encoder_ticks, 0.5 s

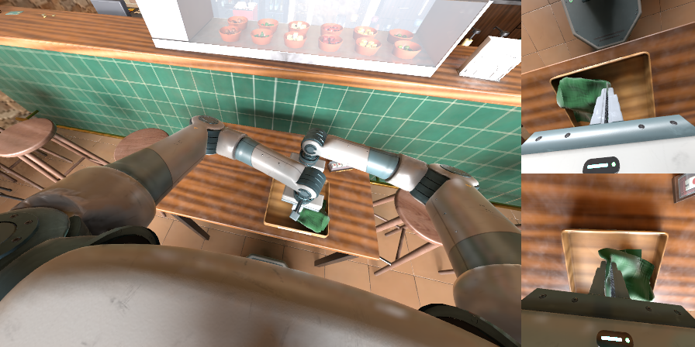R joints 61 24 -85 100 -115 88 82, 525 -65 862, -6 0 -100, -11 -99 0, 12. L joints 64 8 -101 112 58 -87 101, 399 -67 861, 6 -1 -100, 11 99 0, 3. Torso joints 832. Base. Camera 124 15 1543, 52 12 -85, 23 -97 0
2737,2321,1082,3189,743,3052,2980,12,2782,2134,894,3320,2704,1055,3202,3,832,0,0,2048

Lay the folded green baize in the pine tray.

2700,2238,1059,3094,696,3014,2980,7,2743,2211,857,3330,2640,1104,3168,4,832,0,0,2048
